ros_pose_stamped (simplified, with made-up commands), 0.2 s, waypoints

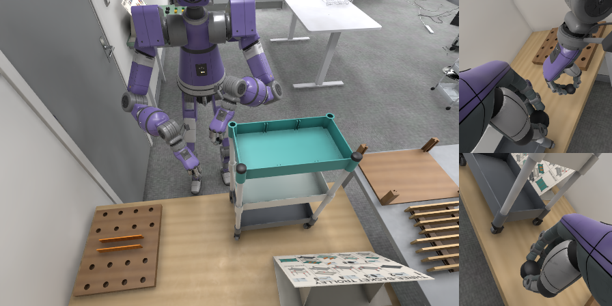R 469 -87 158, 0 0 -100, 82 57 -1, 19, tips 15 30 124, 24 64 125, 6 63 125, -10 43 56. L 419 34 303, 0 0 -100, -78 63 0, 19, tips 14 -28 124, 23 -61 125, 7 -64 125, -10 -43 55. Base. Camera 1059 -11 989, -63 9 -77, 15 99 0
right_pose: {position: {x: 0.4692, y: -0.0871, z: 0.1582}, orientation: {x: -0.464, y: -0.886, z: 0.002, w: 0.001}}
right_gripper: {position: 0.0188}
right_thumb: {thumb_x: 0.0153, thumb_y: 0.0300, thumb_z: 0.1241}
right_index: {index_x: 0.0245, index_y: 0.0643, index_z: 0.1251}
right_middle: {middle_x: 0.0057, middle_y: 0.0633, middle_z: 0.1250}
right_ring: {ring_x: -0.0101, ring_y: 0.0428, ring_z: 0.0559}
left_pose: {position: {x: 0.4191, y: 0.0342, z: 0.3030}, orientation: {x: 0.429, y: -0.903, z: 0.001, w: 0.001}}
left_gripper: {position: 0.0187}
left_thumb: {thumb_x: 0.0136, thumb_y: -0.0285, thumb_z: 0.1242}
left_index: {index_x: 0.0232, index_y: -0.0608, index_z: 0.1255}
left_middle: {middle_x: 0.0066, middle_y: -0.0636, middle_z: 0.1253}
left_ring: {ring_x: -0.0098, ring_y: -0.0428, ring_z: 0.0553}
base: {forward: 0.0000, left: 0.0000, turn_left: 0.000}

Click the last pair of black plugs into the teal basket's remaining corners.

right_pose: {position: {x: 0.4693, y: -0.0873, z: 0.1583}, orientation: {x: -0.464, y: -0.886, z: 0.001, w: 0.001}}
right_gripper: {position: 0.0040}
right_thumb: {thumb_x: 0.0182, thumb_y: 0.0567, thumb_z: 0.1139}
right_index: {index_x: 0.0219, index_y: 0.0497, index_z: 0.1202}
right_middle: {middle_x: 0.0054, middle_y: 0.0497, middle_z: 0.1190}
right_ring: {ring_x: -0.0100, ring_y: 0.0424, ring_z: 0.0562}
left_pose: {position: {x: 0.4194, y: 0.0339, z: 0.3029}, orientation: {x: 0.429, y: -0.903, z: 0.000, w: 0.000}}
left_gripper: {position: 0.0038}
left_thumb: {thumb_x: 0.0186, thumb_y: -0.0565, thumb_z: 0.1132}
left_index: {index_x: 0.0208, index_y: -0.0454, index_z: 0.1196}
left_middle: {middle_x: 0.0051, middle_y: -0.0496, middle_z: 0.1190}
left_ring: {ring_x: -0.0098, ring_y: -0.0420, ring_z: 0.0558}
base: {forward: -0.0232, left: 0.0236, turn_left: 0.079}
